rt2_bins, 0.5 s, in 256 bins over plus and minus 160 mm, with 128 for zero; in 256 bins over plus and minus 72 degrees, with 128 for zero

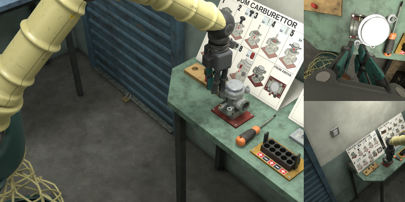R 804 -235 137, 0 1 -100, 8 -100 -1, 14. Camera 175 -1190 1051, 29 70 -65, 90 -42 -5

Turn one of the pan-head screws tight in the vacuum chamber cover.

0 131 139 128 127 129 49 255
